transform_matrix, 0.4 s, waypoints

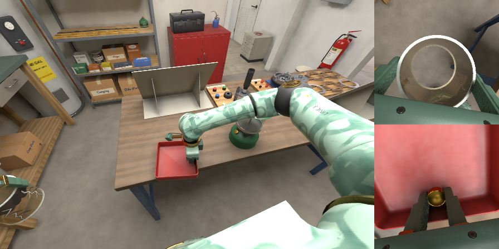R 418 -154 880, -1 -1 -100, 97 -26 0, 25. L 406 407 1035, 36 10 -93, 26 -96 0, 103. Base. Head -20 47. Camera 119 -27 1444, 64 -23 -73, -34 -94 0
right matrix: 0.260 0.966 -0.007 0.418 0.966 -0.260 -0.009 -0.154 -0.010 -0.005 -1.000 0.880; gripper: 0.025
left matrix: 0.896 0.263 0.358 0.406 0.244 -0.965 0.098 0.407 0.371 0.000 -0.929 1.035; gripper: 0.103
base: 0.000 0.000 0.000
head: -0.350 0.822

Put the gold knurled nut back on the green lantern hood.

right matrix: 0.260 0.966 0.000 0.419 0.966 -0.260 -0.005 -0.154 -0.005 0.001 -1.000 0.887; gripper: 0.013
left matrix: 0.896 0.255 0.363 0.405 0.236 -0.967 0.096 0.407 0.375 0.000 -0.927 1.035; gripper: 0.094
head: -0.348 0.823
